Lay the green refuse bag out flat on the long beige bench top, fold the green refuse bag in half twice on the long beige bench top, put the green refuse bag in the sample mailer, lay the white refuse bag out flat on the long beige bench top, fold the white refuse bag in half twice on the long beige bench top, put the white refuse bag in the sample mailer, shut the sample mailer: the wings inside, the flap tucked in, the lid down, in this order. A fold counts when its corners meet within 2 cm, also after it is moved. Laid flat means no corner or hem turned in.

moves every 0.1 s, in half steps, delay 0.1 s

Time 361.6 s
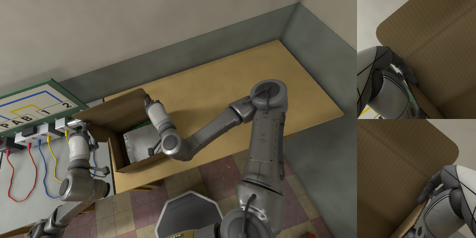C564 R455653335473576558465435568028t515520622i516581624m507547581r489543572e560623320 L392652311481576562519565427027t515479622i518419624m507453575r489456567e347678216

R499498508 L495500507r500501502 B496500500
R498496512 L495500509 B494500500
R497496514i497500499 L494498510m500500501 B492500500
R497496518 L492498516e498494506 B491500500
R496496522 L489500522e497492507 B489500500
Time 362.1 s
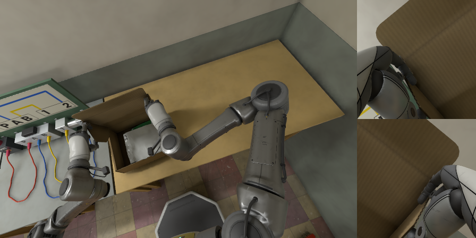C564 R455653336473576558465436568028t515520622i517581623m507547581r489543572e560622318 L392652311481576562519565427027t515479622i518419624m507453578r489457569e348677214

R492496525t500502500 L489500523e499494508 B487500500
R492496527 L488500525e501496509 B486500500
R494496528 L488498525e501496509 B485500500
R493496529 L485500528e505494510 B484500500
R492496531i497499500 L486500531e503496510 B484500500
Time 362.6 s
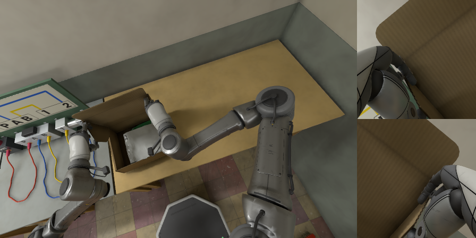C564 R455653336473576558465436568028t515520622i516581623m507547581r489543572e562621312 L392653311481576562519565427027t515479622i518419624m507453578r489457569e349675210

R490496531 L486498529 B484500500
R489496532 L485500528 B484500500
R490496531 L485500528 B484500500
R494496528e490498503 L487498527 B485500500
R494496528e490498503 L488498525 B486500500
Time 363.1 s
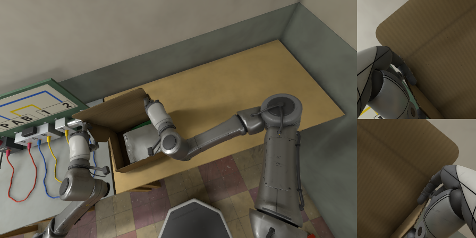C564 R455653336473576559465435568028t515520622i516581624m507547581r489543572e564621305 L392653311481576562519565426027t515479622i518419624m507453578r489457569e353674205

R494498526e490500503 L489498523 B487500500
R494498521 L488500521 B489500500
R496496520 L489500517 B490500500
R498496516 L490500513 B492500500
R499496513i497500498 L492498510 B494500500
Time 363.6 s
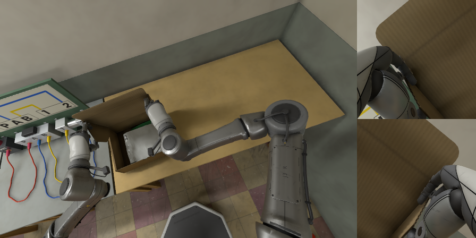C564 R455653335473576559465435568028t515520622i516581624m507547581r489543572e565620299 L392653311481576562519565427027t515479622i518419624m507453578r489457569e356672201

R499496508 L493498506 B496500500
hold
hold
hold
R505506493507500503500 L503506493507500503500
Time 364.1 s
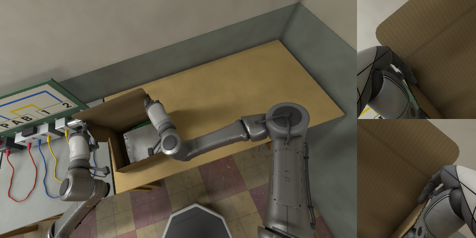C564 R455653335473576559465435568028t515520622i516582623m507547581r489543572e565620298 L392653311481576562519565427027t515480622i518419624m507453578r489457569e356672200

R507514488515500506500i497499500 L505516487513500505500
R511524483522502511500 L507526481523498507500
R514532482527502513500 L507534477529498509500
R515536478529500514500 L508538475529498509500
R516536476530500512500t500502501e502556490 L508540473529498509500e532556440
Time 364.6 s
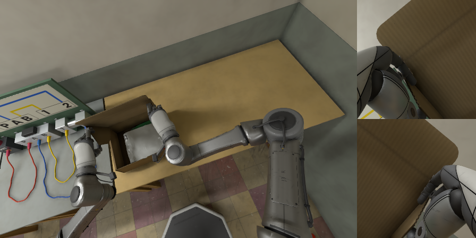C564 R456658332469566568468425558028t515520622i516581624m507547581r489543572e566629296 L394657308477565572515576436027t515480622i518419624m507453578r489457569e360681192

R516536476528500511500e502550490 L509540471526500510500t500496500i499503498
R516534476524500509500e500546489 L507538471524502509500t500493499i499507497m500500498r500499498
R516536476522500509500e502542490 L505538472520502508500t501491499i500509497m500500497r500500497
R516536476521498506500 L504538474518504509500t500494500i499507498m500500497r500500497
R517536479518494503500i498499498 L501538475515506512500t500496500i499504499m500500497r500500497
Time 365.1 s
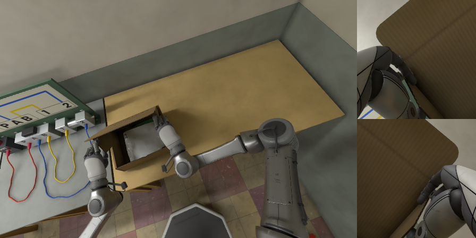C564 R459665327464549579473413541028t515520622i516581624m507547581r489543572e567641294 L396665302473548583508587452026t515478621i518420624m507453577r489456568e367692177

R518534481518492498500 L499536476512508513500t500498500i499503499m500500497r500499497
R518528488516492498500 L495530479508510512500t500498500i499502499m500500497
R514522492512492496500i500496499m500500499r500500499 L493524484505510508500t500499500i499502499m500500499r500499500
R508512497t500507499i501492499m500500497r500500497 L495514492m500500502r500500502
Rt501512497i502486497m500500496 L495506496500502500500t499500500i499502500m500500503r500500503
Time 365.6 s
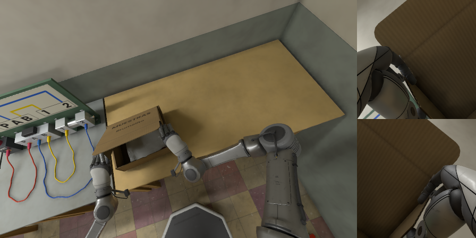C564 R463674322458536584469408524028t515520623i517581623m507547580r489543572e570645291 L397673296474535590493592462026t515478622i518419624m507453572r489455564e366694166

Rt501513496i502486496r500500497 Lm500500503
Rt501511497i501490497m500500497r500500497 L497500497m500500502r500501502
Rt500507499i500494499m500500497r500500497 Lm500500502r500501502
Rt500505499i499497499m500500497r500500497 Lt500497499i499505498
Rt500503500i499498500m500500497r500501497 Lt500494499i499507498m500500497r500499498
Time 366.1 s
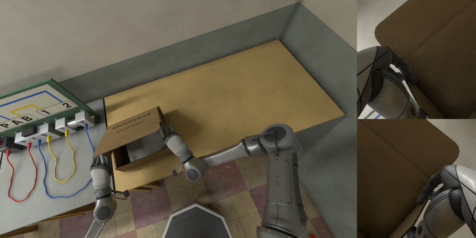C564 R463674322458535584469408523025t515522622i518578623m507547575r489543566e570645291 L396674296474535590492592462027t515479622i518419624m507453576r489456568e366694165

Rt500502500i499498500m500500497 L498500499499502502500t500495499r500500497
Ri499499500m500501498r500502499 L496500499495508507500t500497500i499505499m500500497r500500497
Rt500501499m500500501r500501501 L496498499493514512500t500499500i499503499m500499497r500499497
Ri499499499m500500503r500500502 L497498501491522518500m500500499r500499499
Rt500501500m500500503r500499503 L497498501487526523500t500501500i500501500m500500501r500500501
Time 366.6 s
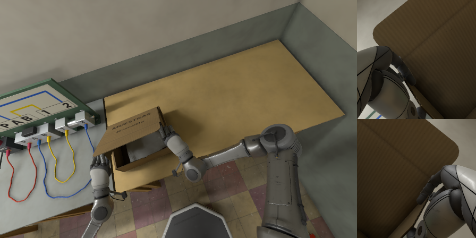C564 R463674322458535584469408523027t515521622i518580624m507548572r489545564e570645291 L396674296477536591485591460025t515477622i517420624m507453572r489456564e362690165

Rm500500503r500499503 L497496501486526525500t500502500i500499500m500500507r500501506
Ri499500500m500500503 L500494500486526525500t500503500i500498500m499499505r500501506
Rr500500502 L503496499487524523500m499499505r500501505e457444507
Rm500500502 L506496491489520517500m500500505
L510496480493512512500r500500501
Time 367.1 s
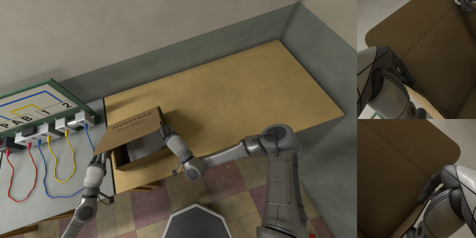C564 R463674322458535584469408523027t515521622i517581623m507547577r489544568e570645291 L397674296489542590457580457027t515479622i517419623m506452578r489457570e349676165

Rr500499501 L514494471495508509500
L515494463m500500499
Rm500500501 L516494459498498499500e483474483
L517496455497494497500
L515494456494494493500
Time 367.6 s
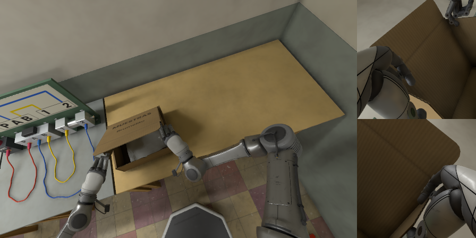C564 R463674322458535584469408523027t515521622i517581623m507547578r489543569e570645291 L400673289492546589450575457028t515480622i517419623m507453581r489457571e344668161

L507494464488494491500
L495492474480496490500
L484492487472498489500
L476492495466500489500
L474492496464500488500
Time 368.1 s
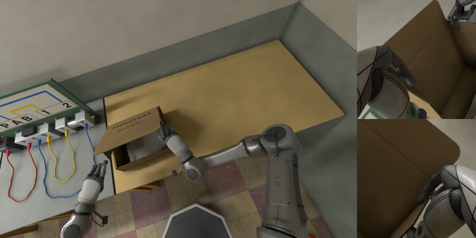C564 R463674322458535584469408523027t515521622i517581623m507547579r489543569e570645291 L400672280492559581458571444028t515480622i517419623m507453580r489457571e338656158

L472490495462500487500
L474490496462500487500
L473490498462500487500
L472492500462500487500
L472488500463500490500
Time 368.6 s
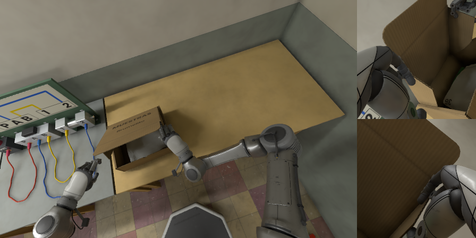C564 R463674322458535584468408523027t515521622i517581623m507547579r489543569e570645291 L392672279501583556465553423028t515480622i517419623m507453580r489457571e331629162

L474482501465500491500
L477468504469498492500t499503502i499496502
L479444511474496494500t499505504i499495504e511392526
L482418519481494499500e518392526
L486400525487492501500e523400524
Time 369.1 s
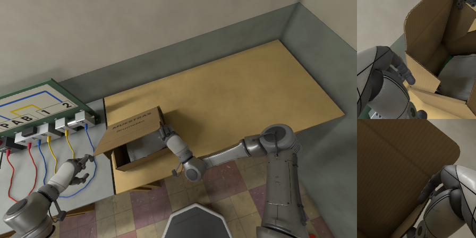C564 R463674322458535584468408523027t515521622i517581623m507547579r489543569e570645291 L386668279508595531469532411030t514481623i516417625m507453580r489457571e331602168

L495394528489492502500
L509398531490492505500
L530408538492490503500
L553422544495488502500
L571436549495488502500
